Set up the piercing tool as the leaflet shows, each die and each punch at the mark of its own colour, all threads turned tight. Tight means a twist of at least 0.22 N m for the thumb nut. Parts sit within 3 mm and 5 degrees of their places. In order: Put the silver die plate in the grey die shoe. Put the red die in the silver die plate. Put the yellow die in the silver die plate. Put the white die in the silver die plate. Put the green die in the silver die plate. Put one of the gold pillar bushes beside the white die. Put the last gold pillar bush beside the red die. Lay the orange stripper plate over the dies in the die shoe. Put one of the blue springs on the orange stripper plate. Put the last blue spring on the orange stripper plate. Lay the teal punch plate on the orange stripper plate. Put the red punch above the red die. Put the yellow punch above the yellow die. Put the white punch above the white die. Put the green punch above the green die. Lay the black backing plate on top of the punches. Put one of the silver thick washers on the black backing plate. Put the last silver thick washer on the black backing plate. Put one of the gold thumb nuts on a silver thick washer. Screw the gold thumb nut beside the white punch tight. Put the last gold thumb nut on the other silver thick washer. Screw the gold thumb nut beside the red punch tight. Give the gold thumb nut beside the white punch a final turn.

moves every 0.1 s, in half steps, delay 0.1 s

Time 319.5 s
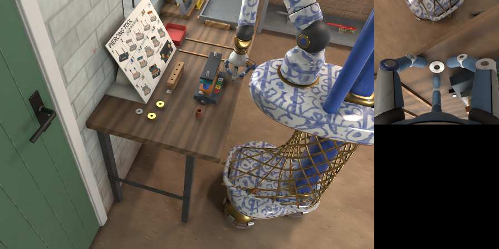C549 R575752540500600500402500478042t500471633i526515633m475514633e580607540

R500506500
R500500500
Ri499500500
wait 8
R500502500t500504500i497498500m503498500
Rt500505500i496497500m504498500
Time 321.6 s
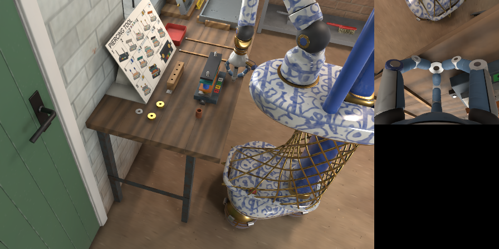C549 R575752540500600500402500478024t500479632i517510633m483510633e580608540

Rt500502498i496498497m504498497
hold
Rt500502499
Rm503498498
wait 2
R500492500
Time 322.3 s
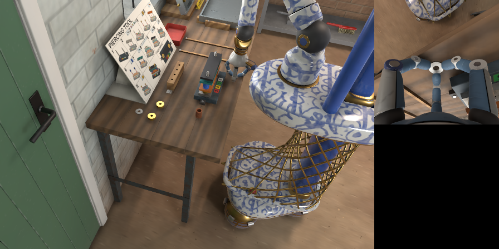C549 R575752540500600500402500478024t500479631i517509632m483510632e580608541

R500482500
R500470500i496498498m504498498
R500460500t500503499
R502442499
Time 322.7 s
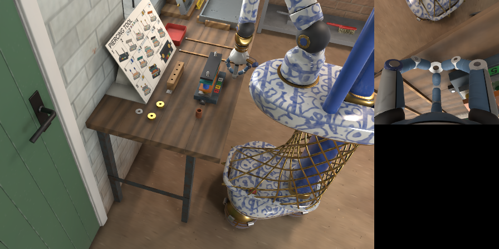C549 R575747540500600500402500478023t500479632i517509632m483509632e581604537

R500424500
R494410500
R485406500499500498500
R465412499
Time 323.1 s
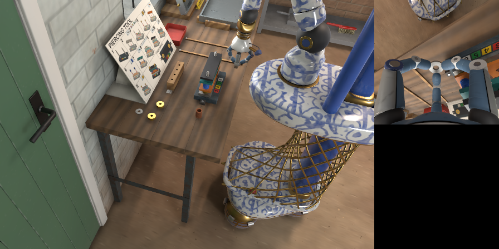C549 R573727540499600501402499478023t500479632i517509632m484510632e585587515

R444420502
R426436505
R415450505
R417460504e477506471
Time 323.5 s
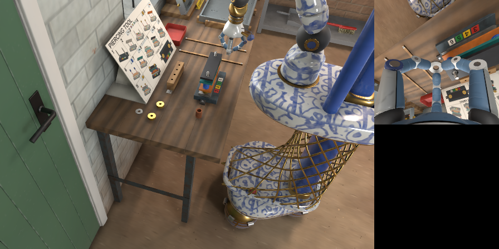C549 R561714540500600500402500478023t500479632i517509632m484510632e586583504

R428470504
R451494501500500500500
R475514502
R489514500
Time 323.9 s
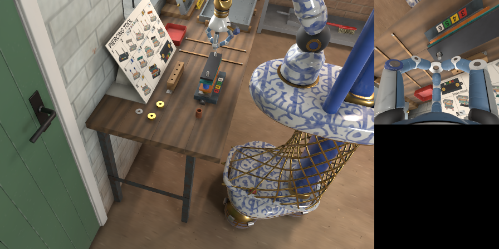C549 R547710541500600500402500478023t500479632i517509632m484510632e581585499

hold
hold
hold
hold
hold
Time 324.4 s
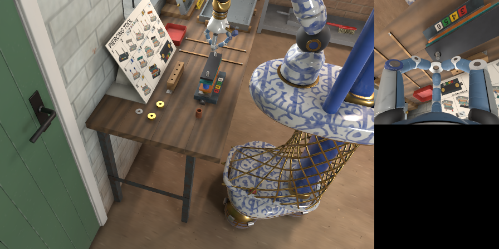C549 R546711541500600500402500478023t500479632i517509632m484510632e579586500

hold
R502506495
R504512490
R504516490501500497500
R503516492
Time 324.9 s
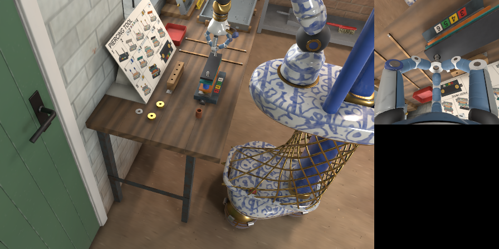C549 R547713540500600500402500478023t500479632i517509632m484510632e579586500

R502516495
R501516497
R500514500
R500514500
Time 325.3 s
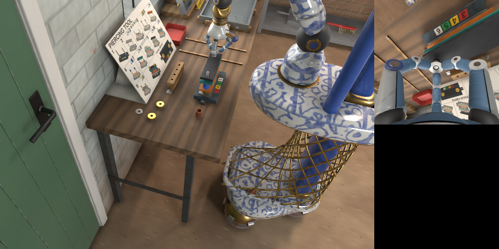C549 R548717539501600501402501478023t500479632i517509632m484510632e577587500

R500514500
R500514500
R500508500
hold
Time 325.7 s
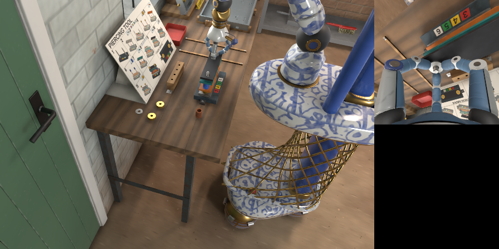C549 R548720539501600501402501478023t500479632i517509632m484510632e575589502

hold
R500502500t500502499i497498499m502498499
Rt500501500i499499500m501499500
Rt500499500i501500500m499500500
Rt500498500i501501500m499501500
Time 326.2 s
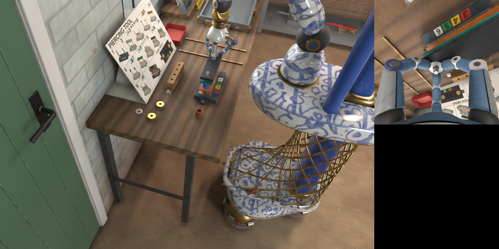C549 R548720539501600501402501478023t500479632i517509632m484509632e574589502

Rt500497500i502502500m498501500
R500498500t500497500i503502500m497502500
R500484500t500497500i505503500m495503500
R500466500t500499500i503502500m497502500
R494452496t500496500i505503500m494503500
